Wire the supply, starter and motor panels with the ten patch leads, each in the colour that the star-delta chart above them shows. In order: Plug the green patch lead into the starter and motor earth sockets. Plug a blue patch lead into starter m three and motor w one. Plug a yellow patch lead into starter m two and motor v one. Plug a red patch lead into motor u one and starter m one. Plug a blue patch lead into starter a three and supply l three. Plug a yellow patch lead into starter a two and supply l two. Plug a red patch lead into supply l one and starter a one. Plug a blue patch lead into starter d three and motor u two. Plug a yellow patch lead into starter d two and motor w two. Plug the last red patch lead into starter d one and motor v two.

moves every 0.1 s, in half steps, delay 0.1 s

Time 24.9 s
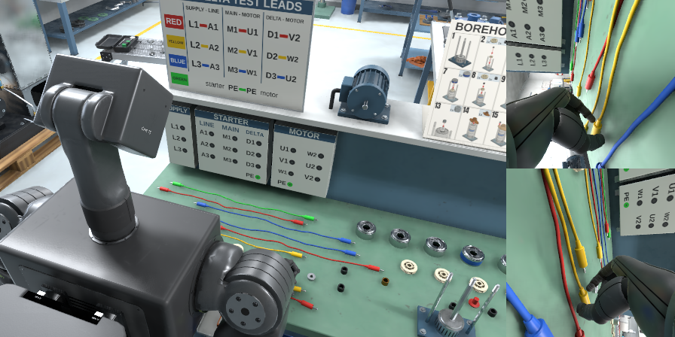C538 R530717409562577486527496596011t512522604i512556605m505537561r492534554l482533549e496696319 L421718439439576520473504404012t513478605i513444606m505463560r492466554l482467548e400694346

R501454497508500497500 L499454498508500497500l500500501
R501468497r500499501 L499468498506500498500
R499482498 Lm500500501
hold
hold
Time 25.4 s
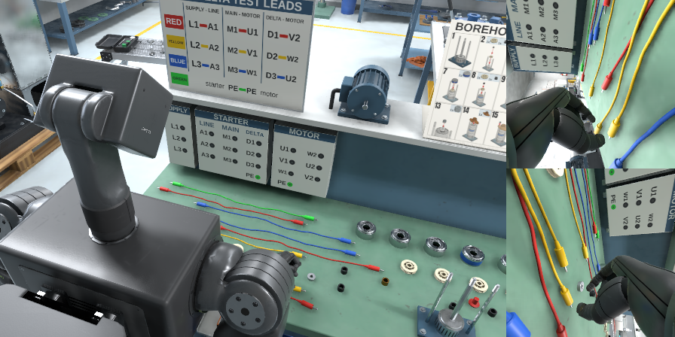C538 R530710409563577489527492596011t512522604i512556605m505536562r492534555l482533550e496696319 L421710439440577524473508404012t513478605i513444606m505463562r492466555l482467550e401694346

hold
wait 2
R506494517502500499500 L504494520502500499500
R510490537 L509488541
R515484565504500499500e514512567 L515482571504500499500e524520572
R519480584506502498500e529514587 L522480592504500499500e520520599
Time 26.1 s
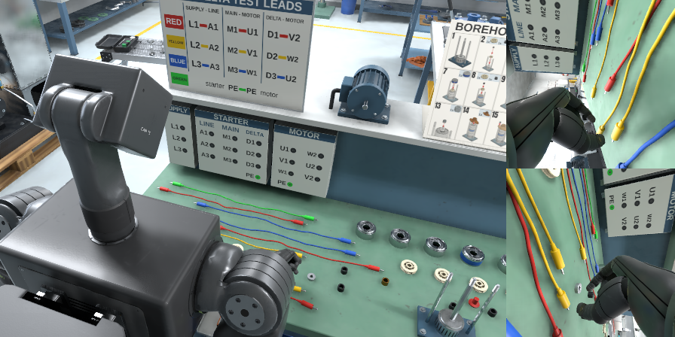C538 R531709411564576490527491596011t512522604i512556605m505536562r492534555l482533550e496696321 L422709442440576524473509404012t513478605i513444606m505463562r492466555l482467550e402695348

R522474598506502500500e532510603 L526474609506502498500e521518615
R524472606506502500500e540504609 L527472620508502497500e527510620
R526474609508500499500e536496610 L528474623508502497500e533502618
R526480611508500497500e535490606 L528480623508502497500
R526490611508502497500e536484602 L528490623508504497500
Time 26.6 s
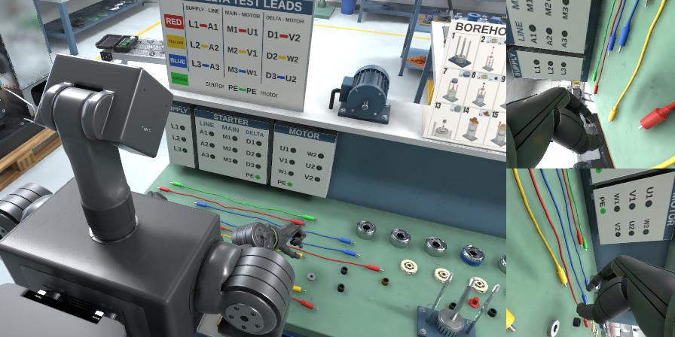C538 R535705431564576491528487595011t512522604i512556605m505536562r492534555l482533550e502698342 L427705464441576527473513405012t513478605i513444606m505463562r492466555l482467550e408698370

R524502612508502497500e530478597 L528502623508504497500e515482609
R524516610508502497500e535474592 L528516623508506497500
R523526608508502499500e529470587 L525526620508506497500
R522530598506502500500e531466580 L523530608e499468593
R520530586504502501500e536462577 L523528596503506497500e487464595
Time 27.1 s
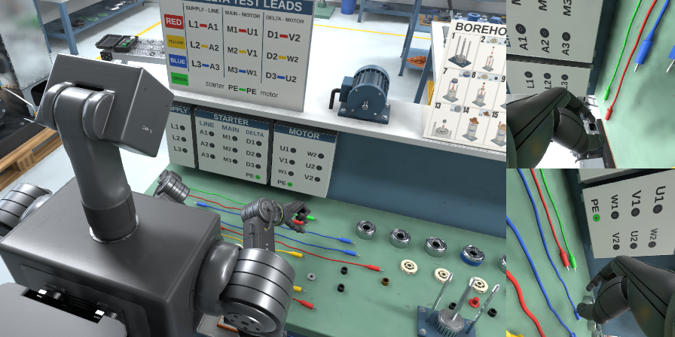C538 R541706454565575493530483594011t512522604i512556605m505536562r492534555l482533550e509693362 L433706490442575532471517406012t513478605i513444606m505463562r492466555l482467550e413694392

R520524573496502501500e531460574 L520524580497504499500e486460591
R519520565491502503500e522456573 L516520568490504501500e502458582
R517516558487500506500e519454572 L515516558487504504500
R516512547485500507500e521452565 L514512550485504505500
R510508530e517464545 L511508532
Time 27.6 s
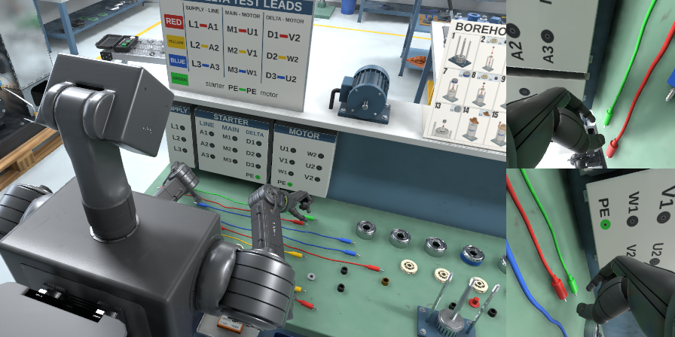C538 R545711470564576489532486594011t512522604i512556605m505536562r492534555l482533550e514685378 L438711507442576530469514406012t513478605i513444606m505463562r492466555l482467550e413686410

R507502515
hold
hold
hold
hold
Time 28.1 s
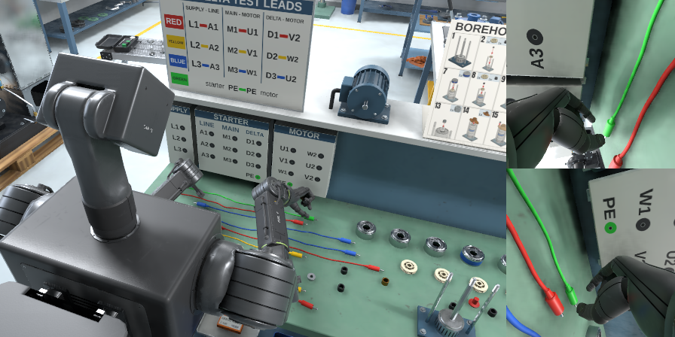C538 R546712475563577486532491594011t512522604i512556605m505536562r492534555l482533550e516681383 L439712511441576528467509406012t513478605i513444606m505463562r492466555l482467550e415683414

hold
hold
R501500497
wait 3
R499506498496500501500 L499506498494500502500
R499514496490498501500 L500514500491502503500
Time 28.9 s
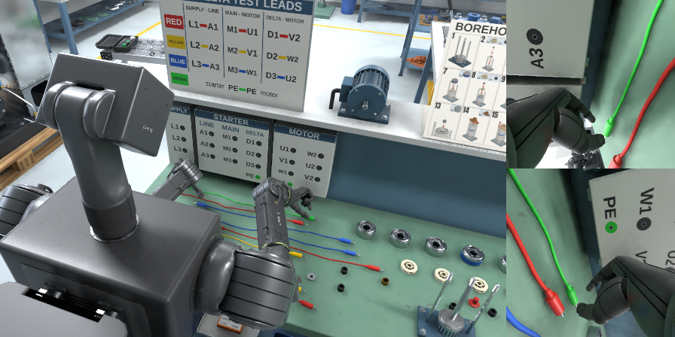C538 R547713475563577486532491594011t512522604i512556605m505536562r492534555l482533550e516681383 L439712511442576528467509406012t513478605i513444606m505463562r492466555l482467550e415683414

R497520497490498501500 L502522499491502503500
R497524497 L502524499492502503500
R499526496496500501500 L501526497
R499524496 L499524498
R499516498 L499516498
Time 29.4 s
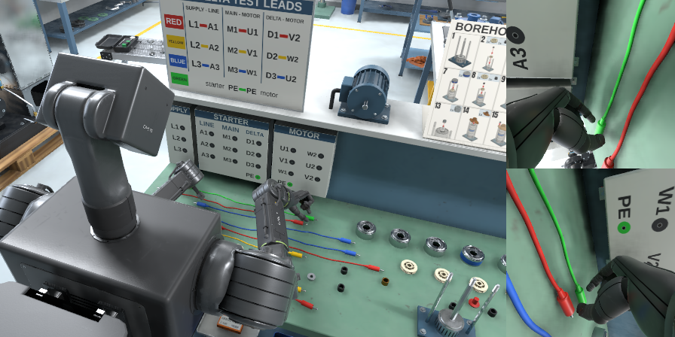C538 R546717474562576482531496595011t512522604i512556605m505536562r492534555l482533550e516680384 L439717511440576524466503406012t513478605i513444606m505463562r492466555l482467550e417682416

R499508498
Rt501500500
Rt501502500i500498500 Lt501497500i499504500
Rt501504501i500496501 Lt501494500i500506500
Li500506500
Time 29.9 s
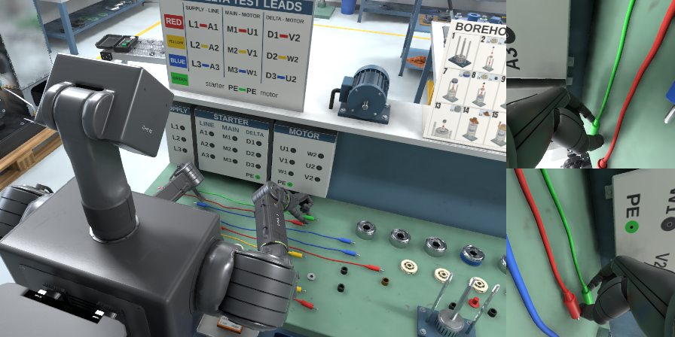C538 R546719474562576482532497595011t511523604i512556605m505536562r492534555l482533550e516680385 L439719511440577524466503406011t511477605i513444606m505463562r492466555l482467550e417682416

Rt502504500i501495500 Lt502494500i501507500
Rt502506500i501492500 Lt501494500i501508500
Rt502506499i501491499 Lt501495500i501509499
Rt501505500i501491499 L499504496t501497499i501507498
Rt501501499 Lt502493497i502511496m500500499r500500499
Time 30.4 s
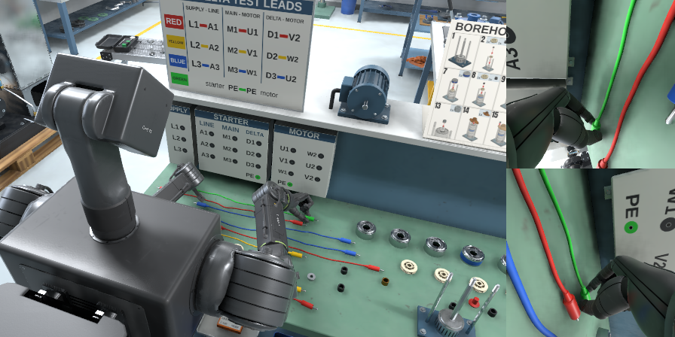C538 R546719474562576482531497595003t512528605i513552607m505536562r492534555l482533550e516680385 L439719512440577524466503406002t511471605i513449607m505463562r492466555l482467550e417682416

Rt501505499i502489497r500500499 Lt503488495i503515494m500500497r500500497l501500498
Rt502510497i503485495m500500497r500500498l500500498 Li503516494
Rt502512496i503483494r500500497 Lt502488496m500500497
Rt502513496l501500498 Lm500500497r500500498l500500498
Rm500500497r500500498l501500498 Lt501489497r500500498
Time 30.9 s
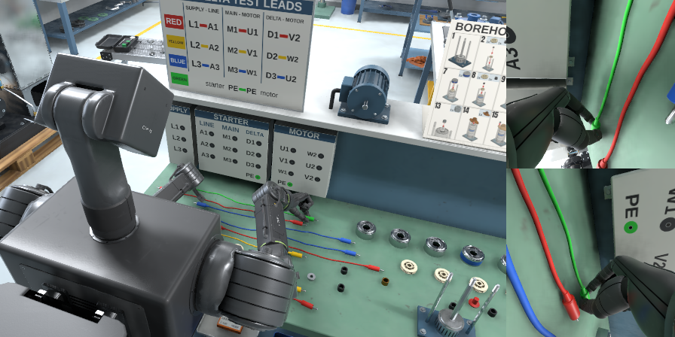C538 R546718475562576482532496595001t512529605i513549607m505537560r492534554l482533549e516680385 L439719512440576524466504406001t512470604i513450606m505463559r492466553l482467548e417682416

Rt502512496r500500498 Lm500500497r500500498l500500498
Rm500500497r500500498l500500498
Lm500500498r500500498l501499498
Rm500500497r500500498l500500498 Lm500500498r500500498
R498492494504500499500 L498492494502500499500
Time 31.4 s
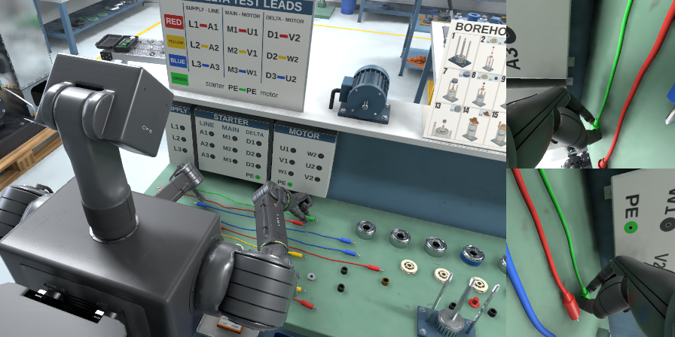C538 R546719475562576482531496595001t512529604i513549607m505537556r492533551l483533546e516680385 L439719512440576524466504406001t512470604i513450606m505463556r492466550l482466545e417682416

R494470489509500497500 L498470486509500495500m500500498r500499498l500500498
R491448486515492495500m500501498r500501498l500501499 L506448479515506495500e470518480
R487434485515482495500t501509497i502488496 L518432473515518495500t501491497i501511496m500499498l499499499e457516485
R483436487511468494500t501510497i502487496 L534436468512530498500m500499499r500499499e449510494
R483444493504460494500t501511497r499501499l500501499 L545444470506540500500t502489496i502513496e446502503
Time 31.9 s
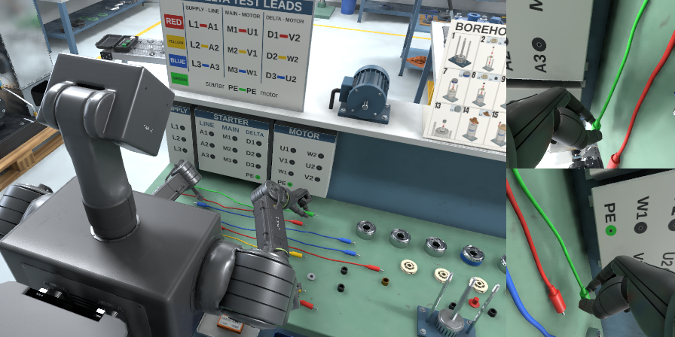C538 R545711473565576492526489596002t512528604i513549606m505538553r492534548l482534544e517683380 L441711509444576533461511409002t512471605i513451606m505462553r492465548l482465543e413684413

R484454497501454496500t502513496i502486495 L552454472503546503500t502486496i502513496r500499499e451496510
R485458501499452496500e559498474 L555458475499548504500e459492511
R485458501499450496500r500501499l500501499e573490478 L555460475499548504500t502487496
R485458501497450497500e568486482 L554458474499548504500
R485460501497450497500e553488482 L554458474499550504500
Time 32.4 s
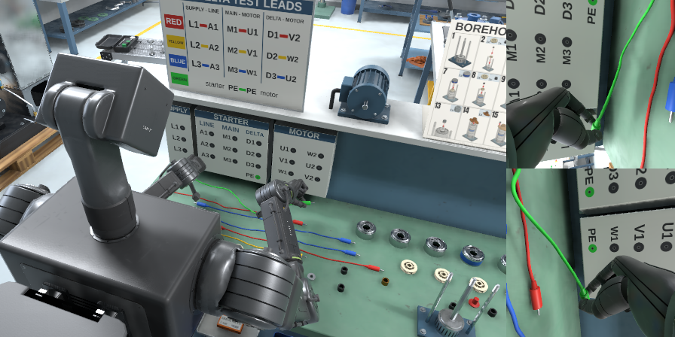C538 R542702474566574511496488599002t512528605i513548606m505538553r491535547l482535543e526685373 L451702505454574549437512423002t512471605i513451606m505462553r492464547l481465543e403684414

R485458501497450497500e548486486 L555458475499550504500
R485458501497450497500 L552458479499550504500
R486460502499450496500 L554460478501550504500
R486464502497450497500 L556464477501548504500
R486472502497450499500 L560472476499548504500
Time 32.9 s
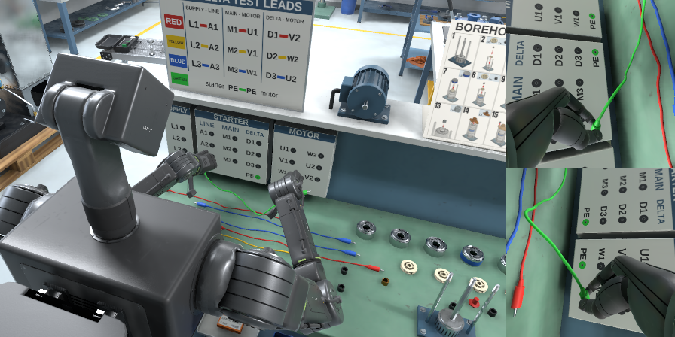C538 R538693475560572534459491591002t512528605i513548606m505538553r492536547l482535542e537682370 L464693500473573563412509452002t512471605i513451606m505462553r492464547l481465543e399681417

R485482505496450499500 L563482479497548503500
R485496507496450499500 L569494479495550504500
R484508509493450498500 L573506480495550504500
R485516511493452498500 L578516481496550506500
R485524511493452498500 L582522481496548506500
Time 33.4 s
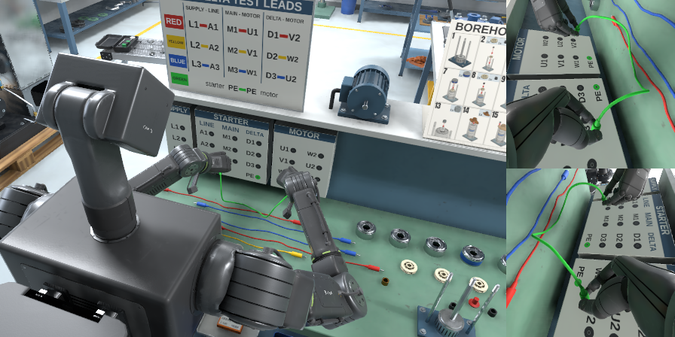C538 R534692478546573551429495571002t512528605i513548606m505538553r492536547l482535542e547676369 L478692496493573567401505484002t512471605i513451606m505462553r492464547l481465543e398677423

R484526514494450500500 L584526481495548504500
R485526513492452501500 L582526481495548504500
R485526513492454501500 L578526482495546504500
R485524513494460500500 L569524486495540504500
R487522513496466499500 L556522492497534503500
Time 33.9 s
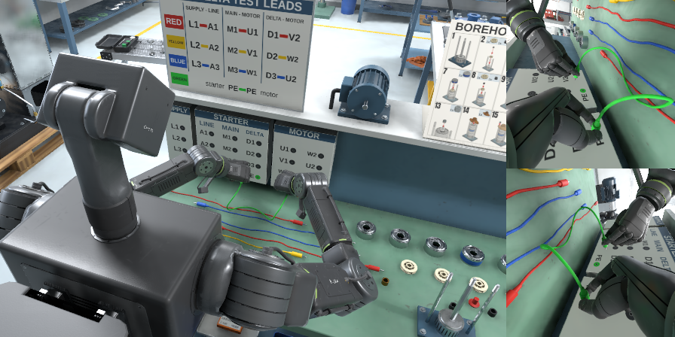C538 R531698481528576559410499543002t512528605i513548606m505538553r492536547l482535542e552669373 L496697492512576564402500517002t512471605i513451606m505462553r492464547l481465543e406671428

R492520515497476499500 L542520499498524501500
R499522517t502510497i502490497 L527522510
R503518516t501507498i501493498m500500501r500500501l500499501 L513518513500506500500
R501512510m500499502r500500502l500499502 L505512509t502491497i502510497
Rt501508498m500499503r500500503 Lt501494498i501507498m500501501r500500501l501500501
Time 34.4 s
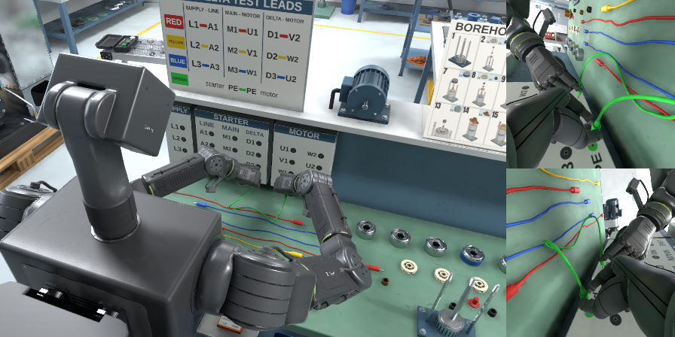C538 R530702485520577561405500531002t512528605i513549607m505538553r492536547l482535543e550667378 L503702493519577561405500530002t512471605i513451606m505462553r492464547l481465543e414667431

Rl501500502 Lt501493498m500501502r500500502l501501502
Lm500501503
Lr500501502
hold
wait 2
R497496497 L497498499
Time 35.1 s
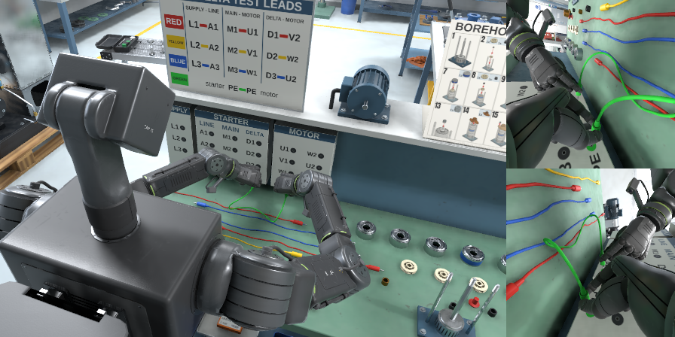C538 R530703485520577561405500531002t512528605i513549606m505537556r492536550l482535545e549667379 L504703494519577561405500531002t512472605i513451606m505463556r492465550l482466545e415667431

hold
hold
R497498499 L497498497
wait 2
R496498501 L497498499502500499500
R497498505502498499500 L498498501506500498500
R496498508 L499498503508500497500
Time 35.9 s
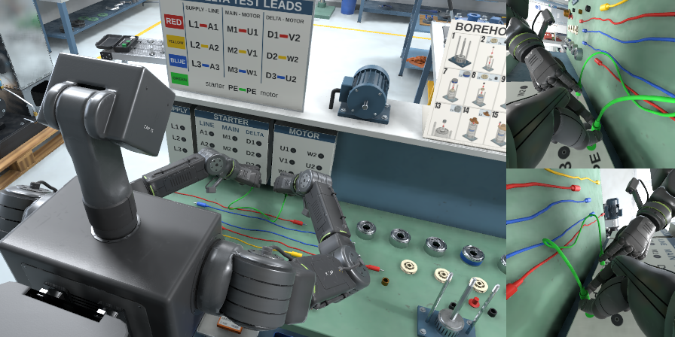C538 R530703485520577561405500531002t512528605i513549606m505537556r492536550l482535545e549667379 L503703494519576562405500531002t512472605i513451606m505463556r492465550l482466545e414667431

R498498507 L499498503508500497500
R499498509 L499498504506500498500
R501498508 L500498506
R501498508 L503498508
R501498508 L503498508
